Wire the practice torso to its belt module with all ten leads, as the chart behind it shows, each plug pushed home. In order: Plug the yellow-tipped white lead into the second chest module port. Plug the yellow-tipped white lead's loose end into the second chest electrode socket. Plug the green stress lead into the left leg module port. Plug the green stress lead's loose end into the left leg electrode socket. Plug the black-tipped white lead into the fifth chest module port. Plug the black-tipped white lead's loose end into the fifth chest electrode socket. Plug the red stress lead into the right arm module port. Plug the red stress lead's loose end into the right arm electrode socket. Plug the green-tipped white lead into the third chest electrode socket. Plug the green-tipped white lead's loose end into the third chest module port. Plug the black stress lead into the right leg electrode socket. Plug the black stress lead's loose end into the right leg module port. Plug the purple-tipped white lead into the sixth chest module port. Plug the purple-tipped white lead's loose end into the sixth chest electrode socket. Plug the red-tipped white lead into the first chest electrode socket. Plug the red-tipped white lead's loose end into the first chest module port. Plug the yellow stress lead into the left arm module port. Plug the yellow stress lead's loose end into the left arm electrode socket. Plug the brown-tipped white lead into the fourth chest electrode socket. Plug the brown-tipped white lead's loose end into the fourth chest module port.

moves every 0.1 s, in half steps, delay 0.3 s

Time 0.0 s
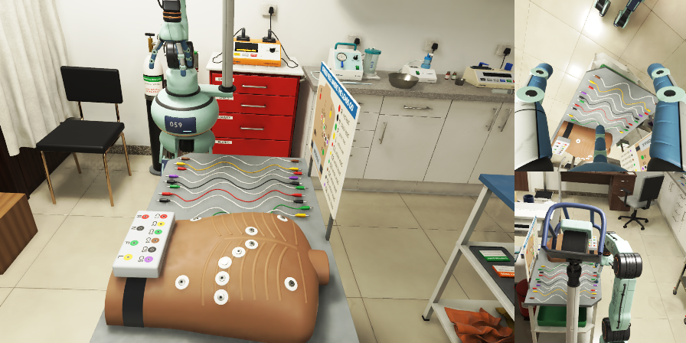C530 R430573557500600499600500501142t500418647i571541647m429541647e416489641

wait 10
R500492500
R501478497e500480500
R501468497e502462499
R500472496e502460499
R499492498e502478499
hold
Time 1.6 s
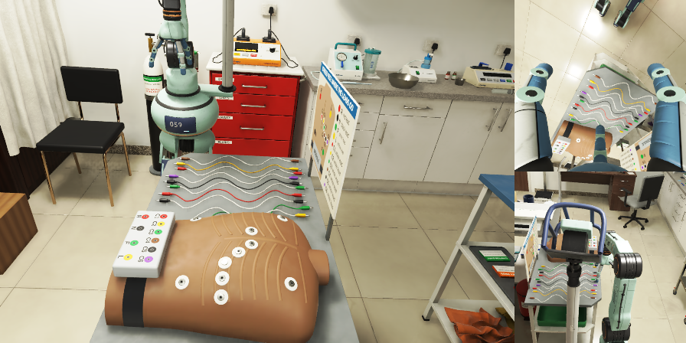C530 R430571557500600499600500501142t500418647i571541647m429541647e416488641

R500500507
hold
hold
hold
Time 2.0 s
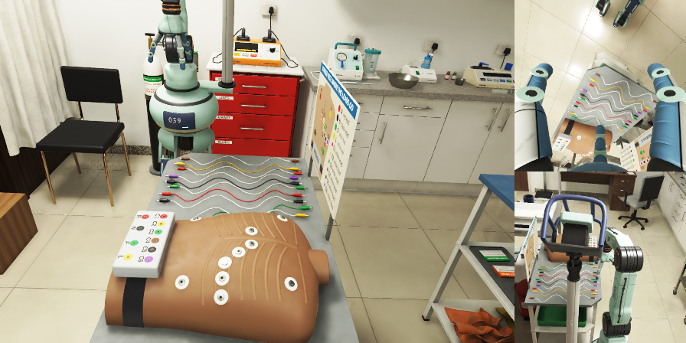C530 R430568557500600499600500501142t500418647i571541647m429541647e416483640

B501499501
B502496505
B504493510
B506489516
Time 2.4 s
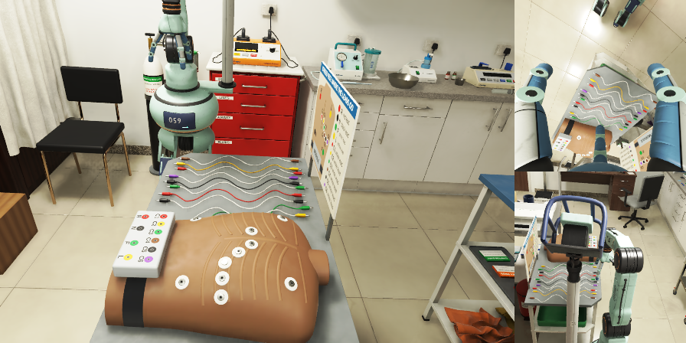C530 R430568557500600499600500501142t500418647i571541647m429541647e416483641

B507485521
B509481525
B511478529
B513475534
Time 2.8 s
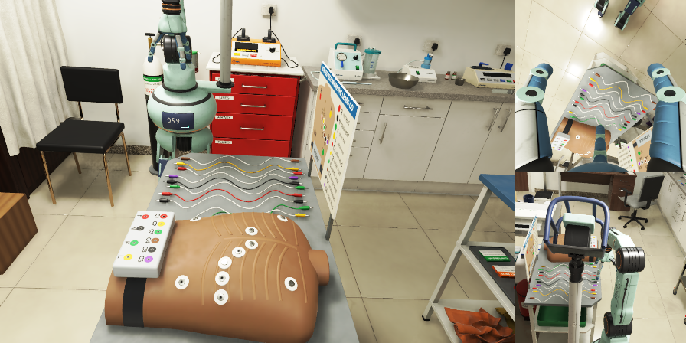C530 R429568556500600499600500504142t500418647i571541647m429541647e413483639

B514473537
B516471541
B517469544
B518467546
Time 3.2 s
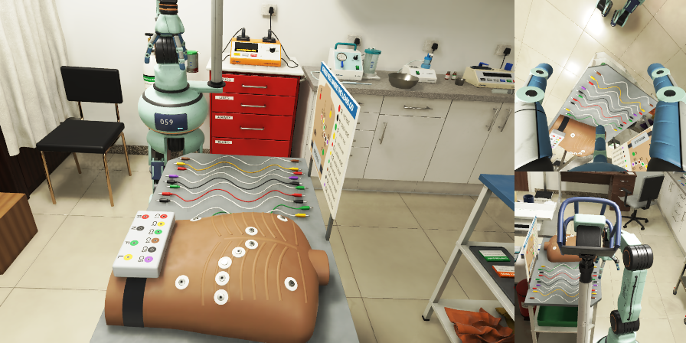C530 R428568553500600499599500513142t500418647i571541647m429541647e405483634

B519465549
B520463551
B520463551
B520463551
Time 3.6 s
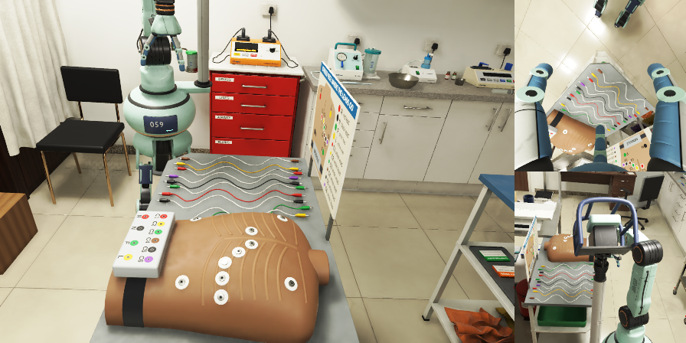C530 R426568547500600499597500526142t500418647i571541647m429541647e393483624

B520463553
B520463552
B520464550
B520464549
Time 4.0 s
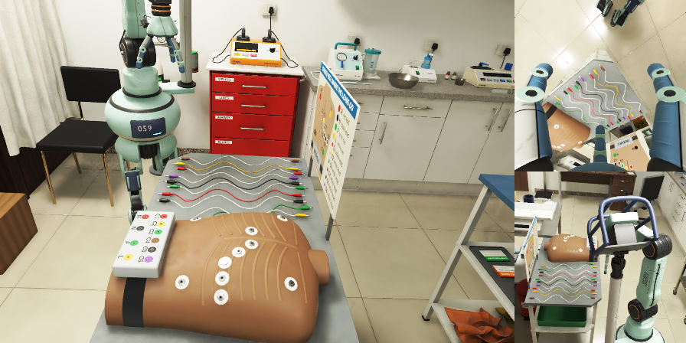C530 R425568540500600499591500540142t500418647i571541647m429541647e380483611

B518466548
B517468544
B516470542
B514473538
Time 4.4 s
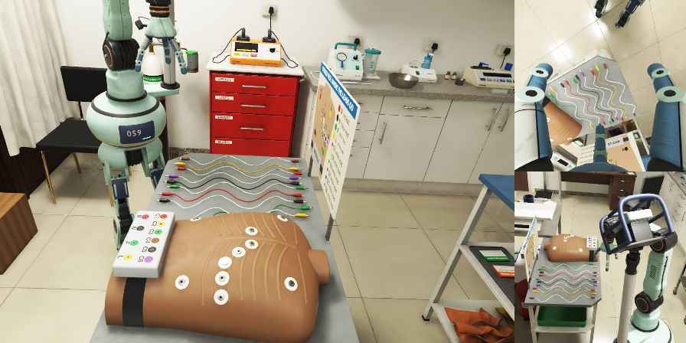C530 R426568533500600499584500554142t500418647i571541647m429541647e370483596

B513475535
B512478531
B510481526
B508484522
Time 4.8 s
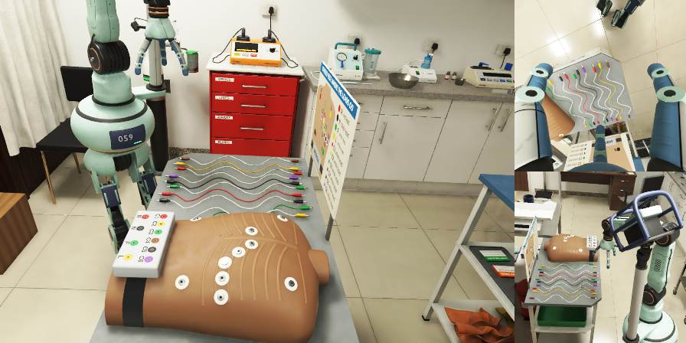C530 R427568527501600499576500565142t500418647i571541647m429541647e363483583

B506487517
B504491512
B502495506
B501498503
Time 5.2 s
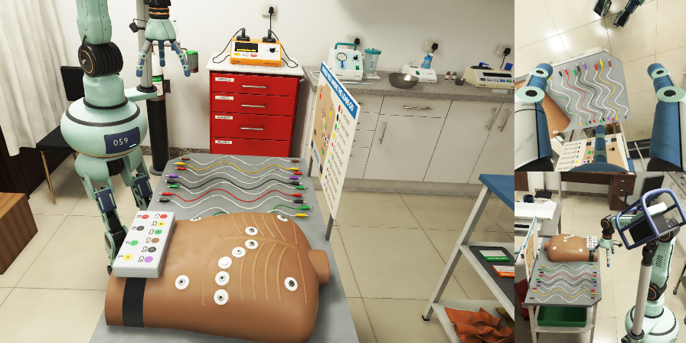C530 R428568524501600500571500571142t500418647i571541647m429541647e360483574

B501498502
B502496505
B504492508
B505488511
